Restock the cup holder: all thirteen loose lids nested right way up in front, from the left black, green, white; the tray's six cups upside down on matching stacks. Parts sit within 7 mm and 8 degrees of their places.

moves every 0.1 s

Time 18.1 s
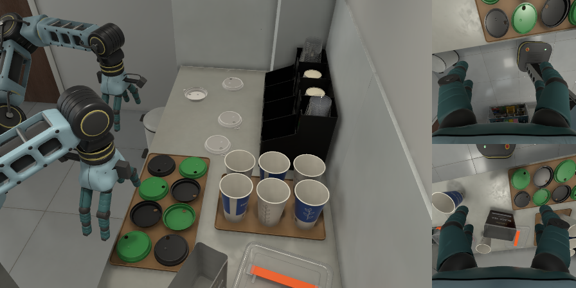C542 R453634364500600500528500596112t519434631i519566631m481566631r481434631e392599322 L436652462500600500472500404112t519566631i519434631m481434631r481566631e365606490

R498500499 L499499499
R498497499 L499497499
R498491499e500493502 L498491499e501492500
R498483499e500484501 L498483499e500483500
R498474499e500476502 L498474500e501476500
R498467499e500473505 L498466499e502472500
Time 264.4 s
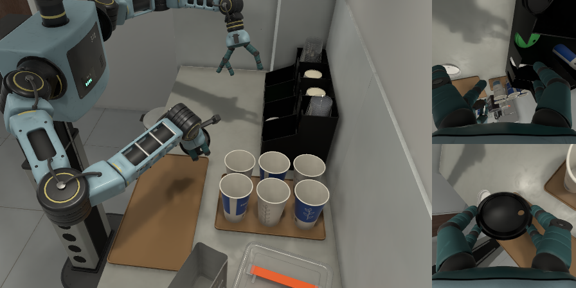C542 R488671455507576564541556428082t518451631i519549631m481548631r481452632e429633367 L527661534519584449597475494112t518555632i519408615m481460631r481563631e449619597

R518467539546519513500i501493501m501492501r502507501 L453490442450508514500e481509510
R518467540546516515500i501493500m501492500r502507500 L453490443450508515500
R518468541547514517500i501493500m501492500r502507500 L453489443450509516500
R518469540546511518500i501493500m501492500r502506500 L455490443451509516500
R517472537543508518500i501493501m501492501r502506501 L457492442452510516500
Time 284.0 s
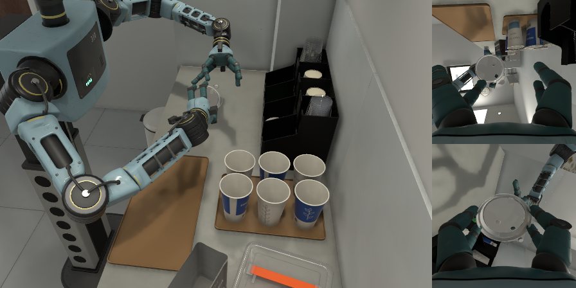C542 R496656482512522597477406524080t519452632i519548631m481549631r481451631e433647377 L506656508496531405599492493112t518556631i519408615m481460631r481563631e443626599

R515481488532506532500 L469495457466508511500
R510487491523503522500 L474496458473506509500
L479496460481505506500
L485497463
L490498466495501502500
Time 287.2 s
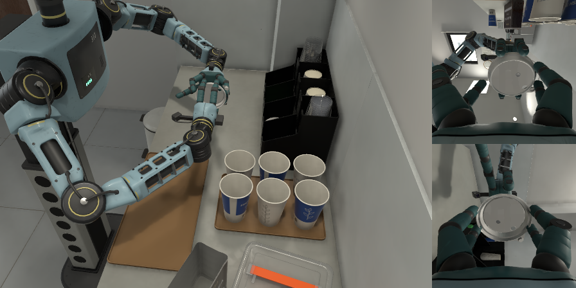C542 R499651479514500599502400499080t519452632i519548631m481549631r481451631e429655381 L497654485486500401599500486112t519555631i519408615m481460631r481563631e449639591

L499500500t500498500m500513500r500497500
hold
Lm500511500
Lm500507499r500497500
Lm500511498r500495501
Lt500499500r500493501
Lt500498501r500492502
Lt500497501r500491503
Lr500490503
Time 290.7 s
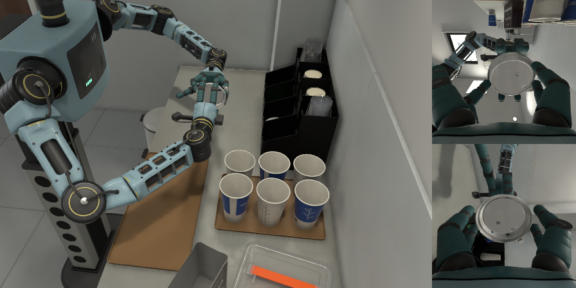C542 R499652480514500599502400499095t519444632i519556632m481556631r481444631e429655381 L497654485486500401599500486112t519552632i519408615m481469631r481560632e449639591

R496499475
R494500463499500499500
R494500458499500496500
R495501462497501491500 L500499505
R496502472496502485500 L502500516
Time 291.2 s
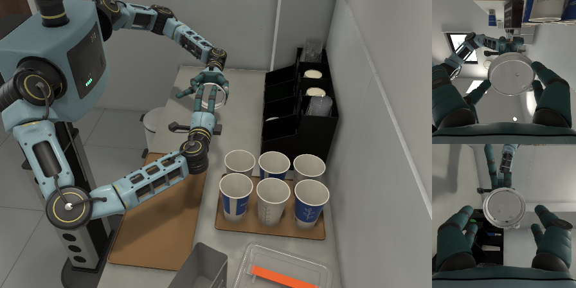C542 R498652467515501599498400501099t519442631i519558631m481558631r481442631e423652375 L497654486486500401599500486112t519552632i519408615m481469631r481560632e449639591

R498502480494502480500 L506500522504499498500
R498503485493502477500 L509501521510497495500
R499503487492502476500 L512501515516496493500
R499502487493503476500 L515502511519495492500
R499502486492503476500 L516502508521495491500
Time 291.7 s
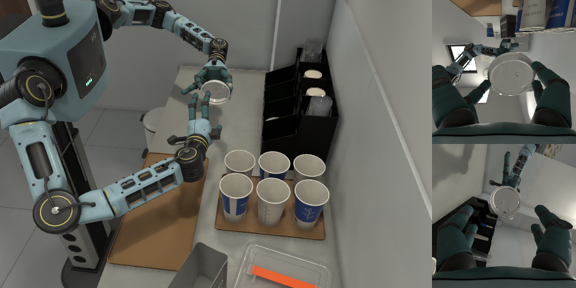C542 R498653460519505598469406511100t519442631i519558631m481558631r481442631e419652372 L501655493490515402599496489112t519552632i519408615m481469631r481560632e448633594

R499501485492503476500 L517502507522494491500
R499502486492502476500 L517502507522494491500
R499501486491502476500e491502498 L517502507522495491500
R499502486491502477500 L517502506522496491500
R499502486491501477500 L517502506523496491500
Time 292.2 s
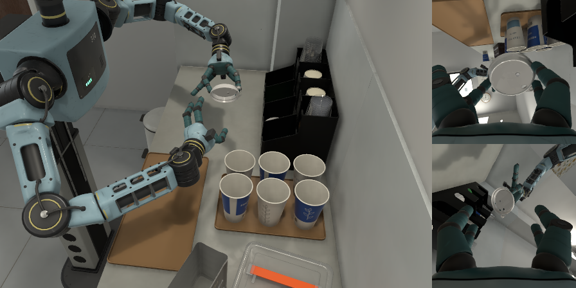C542 R498654455524509597443421522100t519442631i519558631m481558631r481442631e414652370 L508657495499541409599487493112t519552632i519408615m481469631r481560632e450626595

R498502487491501477500 L517502506523496491500
R499501487490501477500 L517502506523496491500
R499501487490501477500 L517503506523496491500
R499501486490501477500 L517503506523497492500e517483489
R499501486490500477500 L517503506524497492500e518485487
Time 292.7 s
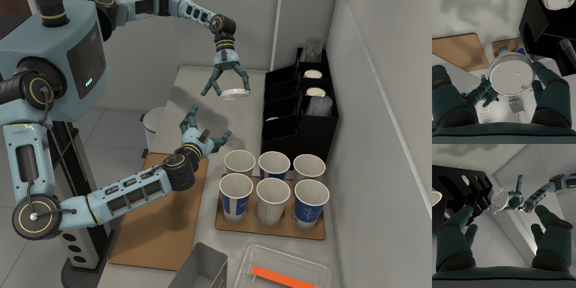C542 R498655449530514594420450533100t519442631i519558631m481558631r481442631e410651369 L516660498511569428597477492112t519552632i519408615m481469631r481560632e455621592

R499501486489500477500 L517502506524497492500e519485485
R499501486489500477500 L517503506524497493500
R499501486489500477500 L517503506524498493500
R499501486488500477500 L517503505524498493500
R499501487488499478500 L517503505524499494500
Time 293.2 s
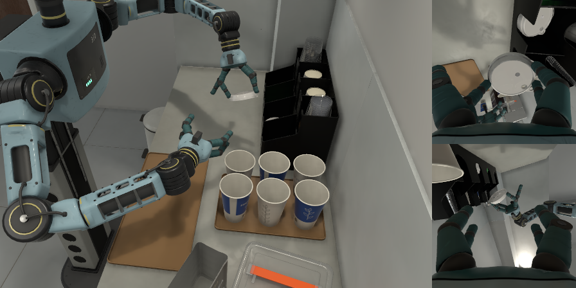C542 R498655443535518592409483538100t519442631i519558631m481558631r481442631e407651367 L523662501520587454595471486112t519552632i519408615m481469631r481560632e463615585

R499501487488499478500 L517503505524499494500
R499501487488499478500 L517503505524499495500
R499501487488499478500 L517504505524499495500
R499501487487499478500 L517504505524499495500
R499501487487498478500 L513504505521499496500
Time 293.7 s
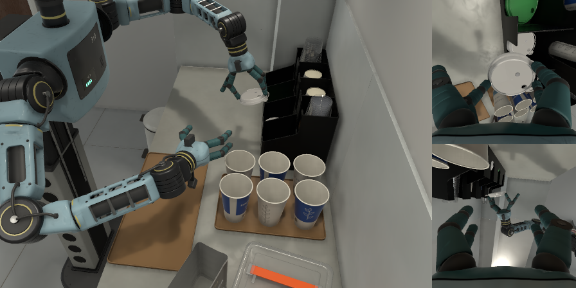C542 R499656438539522589408515537100t519442631i519558631m481558631r481442631e403650366 L531663504526595482593470478112t519552632i519408615m481469631r481560632e471611575

R499501487487498479500 L507502503
R499501487487498479500
R499501487486498479500 L500500501
R499501487486498479500 L499500501501500500500
R499501487486497479500
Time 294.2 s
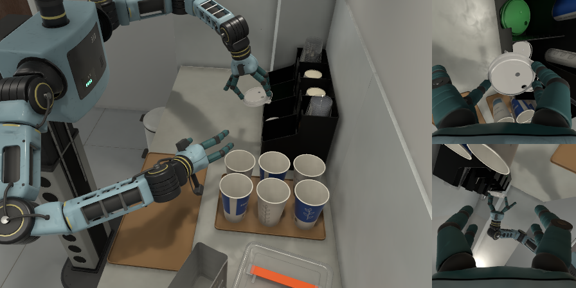C542 R499657432545526586418551527100t519442631i519558631m481558631r481442631e400649365 L534664505529596496592471474112t519552632i519408615m481469631r481560632e473610570

R499501487486497479500
R499501487485497480500
R499501487485497480500
R499501487485497480500
R499501487485496480500
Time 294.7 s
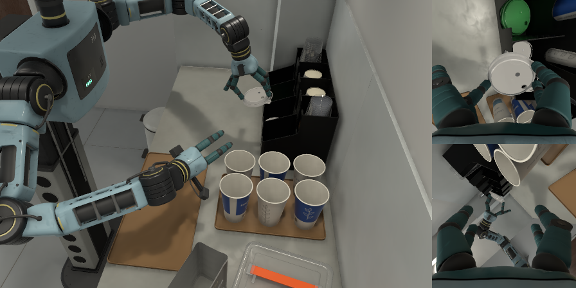C542 R499658426549530582436576511100t519442631i519558631m481558631r481442631e397648364 L534664505529596496592471474112t519552632i519408615m481469631r481560632e473610570

R499501488485496480500
R499501488484496481500
R499502488484496481500
R499502488484496481500
R499502487484496481500
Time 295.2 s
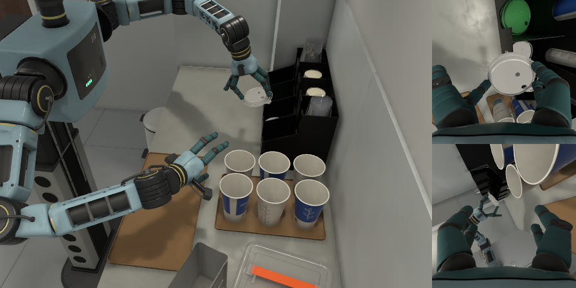C542 R499659421553534578458590489100t519442631i519558631m481558631r481442631e395648364 L534664505529596496592471474112t519552632i519408615m481469631r481560632e473610570

R499502488484495481500
R499502488483495481500
R499502488483495482500
R499503489483495482500
R499503489483495482500
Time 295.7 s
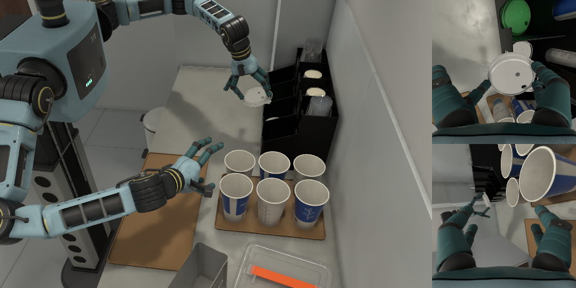C542 R499660416557537574484593466100t519442631i519558631m481558631r481442631e392648364 L534664505529596496592471474112t519552632i519408615m481469631r481560632e473610570

R499504489483494483500
R499504489482494483500
R499505489482494483500
R499505490482494483500
R499505490482494484500
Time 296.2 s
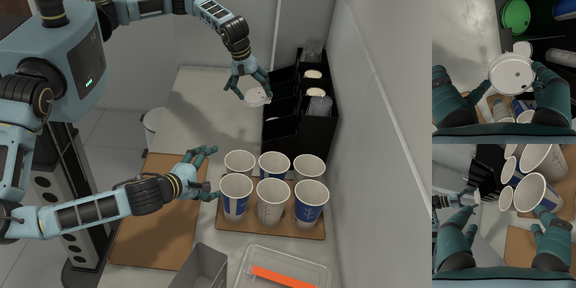C542 R499662411560540569510582444100t519442631i519558631m481558631r481442631e390649365 L534664505529596496592471474112t519552632i519408615m481469631r481560632e473610570

R499505491482494484500
R499506491481494484500
R499506491481493484500
R499506491481493484500
R499507491481493485500
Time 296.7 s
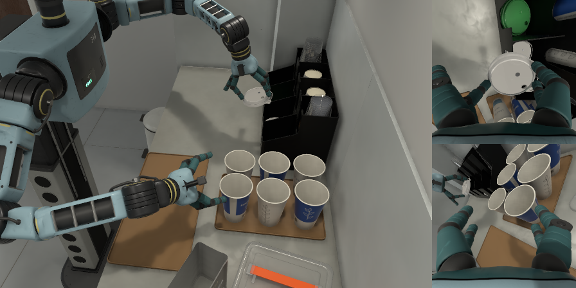C542 R500664407564544564532560427100t519442631i519558631m481558631r481442631e388650365 L534664505529596496592471474112t519552632i519408615m481469631r481560632e473610570

R499508492481493485500
R499508492481493486500
R499508493481492486500
R499509493480492486500
R499510493480492486500
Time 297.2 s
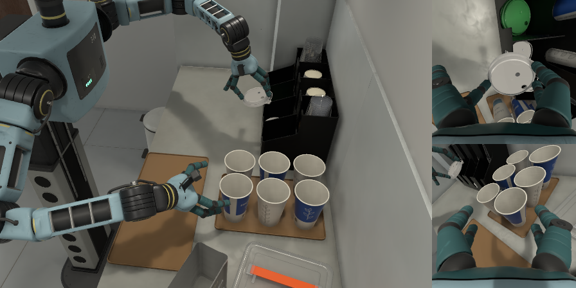C542 R500668403566547558550531419100t519442631i519558631m481558631r481442631e387650366 L534664505529596496592471474112t519552632i519408615m481469631r481560632e473610570

R499510494480492486500
R499510494480492487500
R499509496483493489500
hold
hold
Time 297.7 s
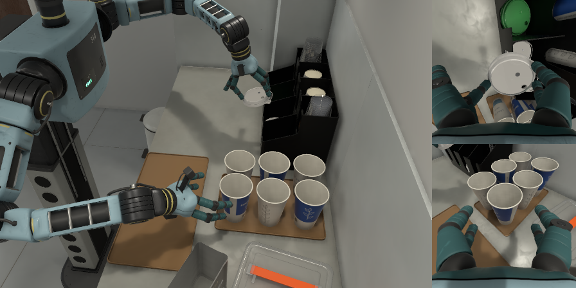C542 R500672401569549554560503420100t519442631i519558631m481558631r481442631e385651367 L534664505529596496592471474112t519552632i519408615m481469631r481560632e473610570

hold
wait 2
R498499500
hold
L499500502
hold
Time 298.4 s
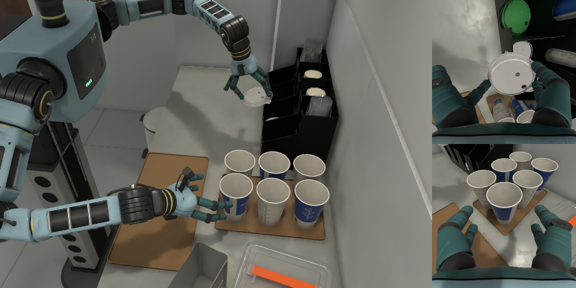C542 R500672400569550553561500421100t519442631i519558631m481558631r481442631e385651367 L534664505529596496592471474112t519552632i519408615m481469631r481560632e473610570

hold
hold
L499499501
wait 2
R509507508t500501500i500498500m500497500r500503500e512506504 L513502500
R519514515t500505501i500492502m500492502r500509502e522511506 L528506498
R527519521499501500500t500501500i500498500m500498500r500502500e530515509 L542509497
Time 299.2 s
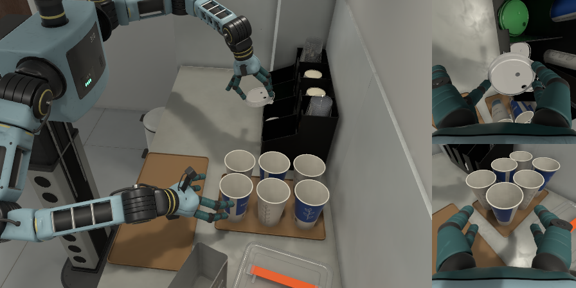C542 R501673401569550553561500421098t519443632i519557632m481557632r481444631e388652367 L535664505529596496592471474112t519552632i519408615m481469631r481560632e474610568

R530521522t500504501i500493501m500494501r500506501 L547513496
R529520522t500500499i500501500m500500499r500500499 L541523497499499499500
R526518522t500504500i500495500m500494500r500506500 L529534498
R520515519500500500500t500498499i500504499m500504499r500495499 L517541500500500500500
R515511516 L508543501500500502500
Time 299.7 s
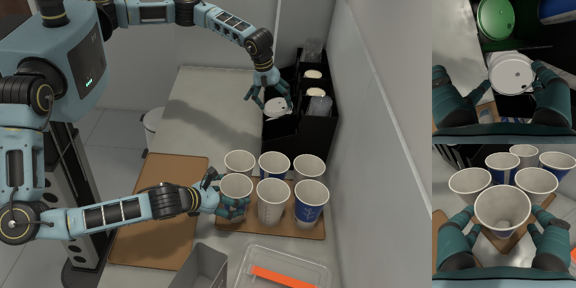C542 R514682410569550552561500420088t519447632i519551632m481551632r481450632e399658372 L552675503528596496593472475112t519552632i519408615m481469631r481560632e478615556

R509507510 L505538501501500507500
L504533500502500513500
L502527499502500513500
L500522499501500510500
L498514500
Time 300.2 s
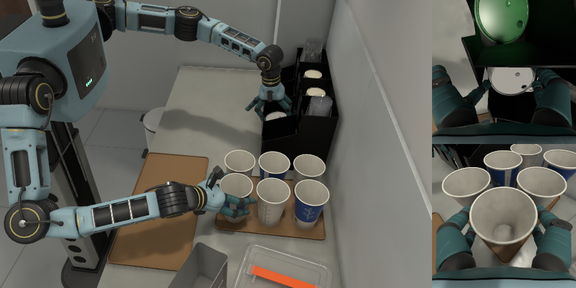C542 R516684412569550552560500420095t519444631i519556632m481556631r481444631e402660374 L554688503515599498596485474112t519552632i519408615m481469631r481560632e480622542

L498507501
hold
hold
hold
hold
Lt500503500m500487500r500503500
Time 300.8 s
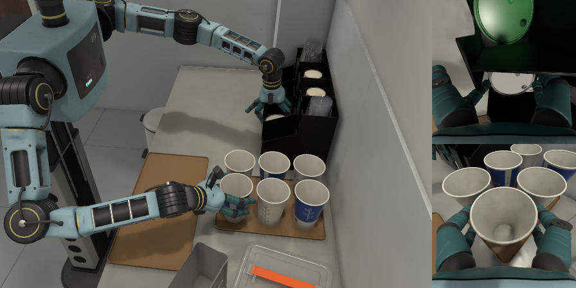C542 R516684412569550552560500420095t519444631i519556632m481556631r481444631e402660374 L554690503512599498596488474112t519552632i519408615m481469631r481560632e480623539

Lt500504500m500483499
Lm500482499r500504500
Lm500493499r500502499
Lm500503500r500500499
Lt500500499m500507500
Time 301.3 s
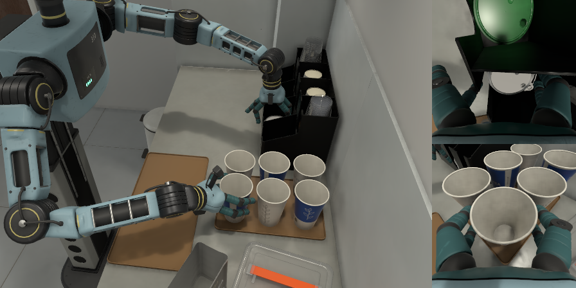C542 R516684413569550552560500420095t519444631i519556632m481556631r481444631e402660374 L554690503512599498596488474112t519556632i519408615m481453631r481564632e480623539

hold
Lm500504500
hold
hold
L489497500
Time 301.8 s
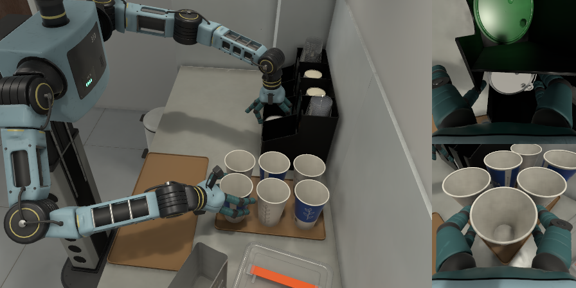C542 R516684412569550552560500420095t519444631i519556632m481556631r481444631e402660374 L554690503512599498596488474112t519555631i519408615m481460631r481563631e480623539

L480495500501500500500
L480499500
L486504501
L493507501
L498506500
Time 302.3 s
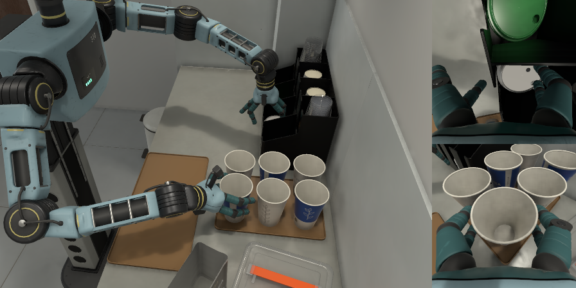C542 R516684413569550552560500420095t519444631i519556632m481556631r481444631e402660374 L549691503512599499596488474112t519556631i519408615m481460631r481563631e479623546

L500503500
L501501500
Lr500499500
L500501501500500500500
L499501501t499500501r500498501
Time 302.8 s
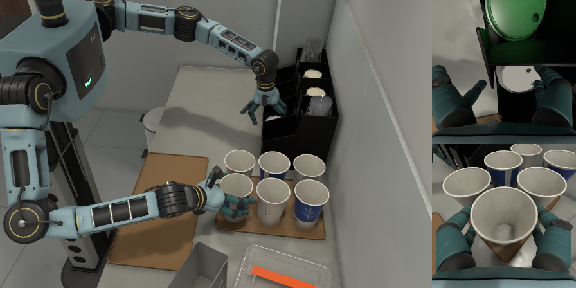C542 R516684413569550552560500420095t519444631i519556632m481556631r481444631e402660374 L549692503513599499596487474112t519556631i519408615m481460631r481563631e479623545

L497500501
L496500501
R500499501 L495500501
hold
hold
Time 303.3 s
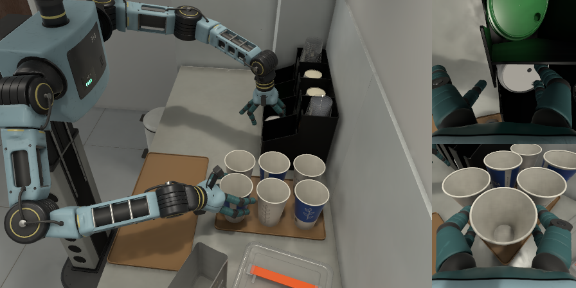C542 R516684413569550552560500420095t519444631i519556632m481556631r481444631e402660374 L548692503513599499596487474112t518557632i519408615m481460631r481564631e479623547

hold
hold
Lt501498499r500499500
Lt502498498
L499492502499500498500t502498498
L499477504498500493500t501499499r500498500
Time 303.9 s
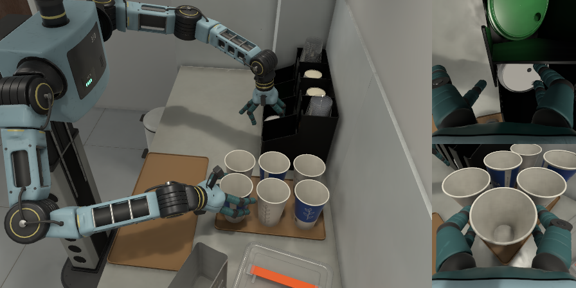C542 R516684412569550552560500420095t519444631i519556632m481556631r481444631e402660374 L548691503514599498596486474112t520554630i519408615m481460631r481563631e479623547

L499460505498500488500t500501501
L499455504498500488500t499502501r500500501
L498467502t499501501r500501500
L499483501
hold
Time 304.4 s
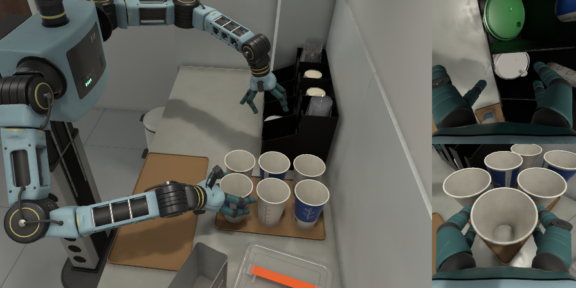C542 R516684413569550552560500420095t519444631i519556632m481556631r481444631e402660374 L548678504525597497593475475112t519556631i519408615m481460631r481563631e478617557

hold
hold
hold
L498488501500500498500
L498478499499500496500
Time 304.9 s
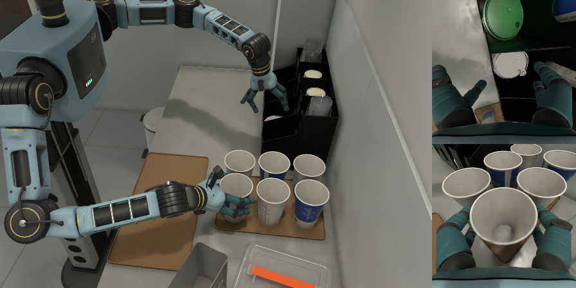C542 R516684413569550552560500420095t519444631i519556632m481556631r481444631e402660374 L549676504526596496593474475112t519556631i519408615m481460631r481563631e478616557

L496468491499500496500
L494466485
L495474486
L496485491
hold
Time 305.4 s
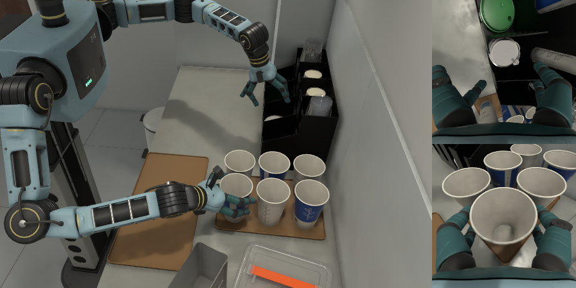C542 R516684412569550552560500420095t519444631i519556632m481556631r481444631e402660374 L547666499529596496592471475112t519556631i519408615m481460631r481563631e478612557

hold
hold
hold
hold
Rt500506500i500495500m500495500r500505500 L483496502t500494500i500524514m500496500r500494500
Rt500512500i500489500m500489500r500511500 L469491503499501499500t500488500i500538516r500488500
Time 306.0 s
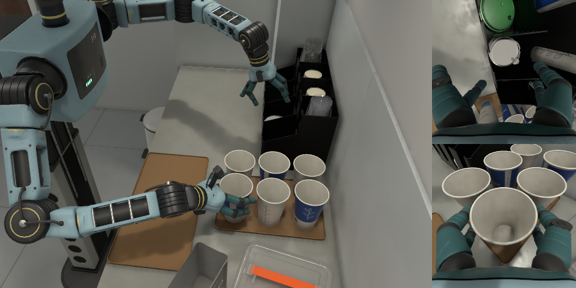C542 R516684413569550552560500420095t519444631i519555632m481556631r481444631e402660374 L547666499529596496592471475112t519555631i519408616m481460631r481563631e478612558

Rt500512500m500489500r500511500 L462481500493503496500t500493500r500488500
Rt500512500i500490500m500489500r500511500 L464472495485507492500t500495500i500522505r500489500
Rt500501500i500501500m500495500r500505500 L476463488475510487500t500497500i500515501r500491500
Rt500502500i500496500 L488458481468513483500t500498500i500513500r500496500
Ri500495500m500499500 L497455477464515480500i500505500r500496500
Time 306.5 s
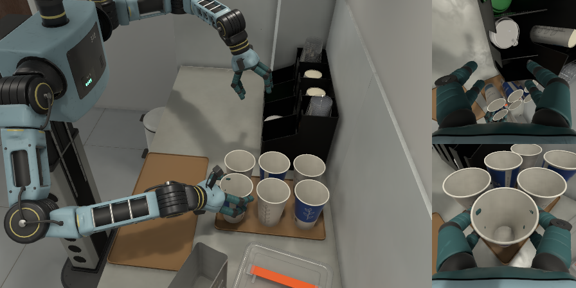C542 R516684413569550552561500420077t519455631i519548631m481544631r481457631e402660374 L536657496538590477587457475080t519545631i519449631m481456631r481547631e471612574

Rt500505500i500492500m500497500r500503500 L500453476463515479500i500505500
Ri500494500 L502455477465514479500
R499498500 L501460480469512481500
R499490500 L501472487478508486500
R499479500 L500484493
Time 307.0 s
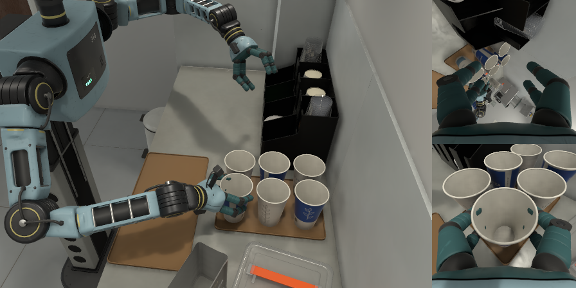C542 R516684413569550552560500420073t519456631i519546631m481543631r481458631e402660374 L536638485549555432566426488073t519544631i519456631m481456631r481544631e464617584

R499461500
R499446500
R500432502
R501426506502501501500 L499499501499500500500
R503430512512510510500e526487496 L499499501
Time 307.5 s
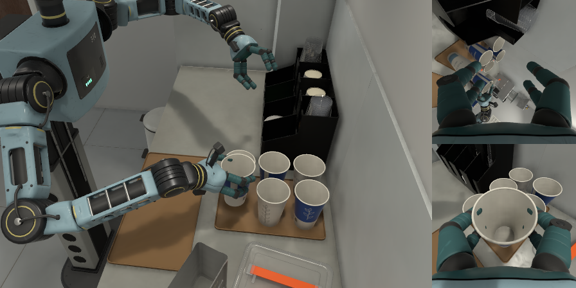C542 R517666413569550552560500420072t519457631i519546631m481543631r481459631e406653369 L537637485550550429563423491073t519544631i519456631m481456631r481544631e463618585

R506438519524520519500e532494504
R509448526534529527500e538500512
R511456531539534530500e542503519
R513464537542536531500e545506527
R515473541543537531500
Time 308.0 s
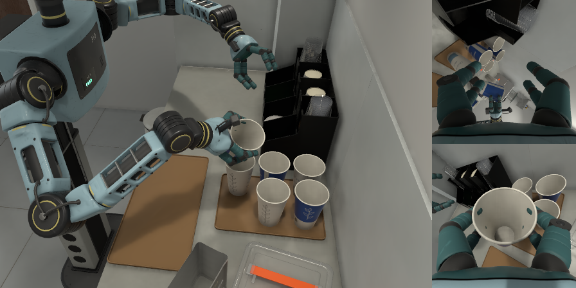C542 R521642423570552549520551416071t519457631i519545631m481542631r481459631e420653373 L537637485550549429564423491073t519544631i519456631m481456631r481544631e463618585

R517482546544538531500
R518490549544539531500
R519494552545539530500
R518496552544539529500e535511558
R516497547540535526500e529509557
